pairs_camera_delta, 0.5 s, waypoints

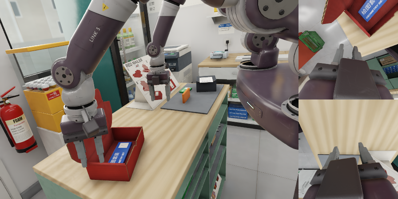R 53 -7 844, 12 92 36, -94 -1 34, 63. L -143 148 458, 6 92 38, 94 -18 28, 30. Base. Camera 432, -14 -92 -37

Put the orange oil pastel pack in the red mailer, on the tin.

R: position x=+85 y=-56 z=+105 rotation rx=+1.3 ry=+4.2 rz=+1.2 grip=-3 | L: position x=+0 y=+0 z=+0 rotation rx=-0.1 ry=+0.0 rz=+0.0 | base forward=+0 left=+0 turn_left=+0.0
